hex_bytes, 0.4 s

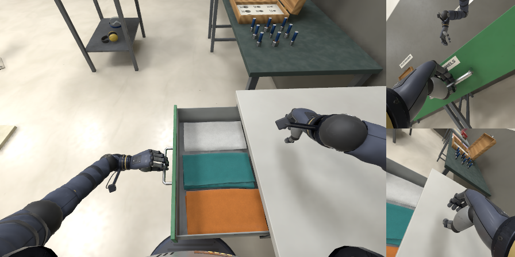R 300 476 328, 1 99 11, 20 -11 97, 34, tips 15 23 124, 21 71 125, 4 72 126, -12 72 121, -28 73 109. L -120 715 313, 76 64 5, -64 77 -4, 5, tips 16 -37 124, 20 -57 125, 4 -57 125, -12 -58 122, -28 -55 109. Base. Head 0 54. Camera 1408, 0 81 59, 100 0 0

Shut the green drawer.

800800800800800800A598008008008008008008008008008008008008008008008136B297A800800800FFF800800800800800800800800800800800800800800800800800800800800
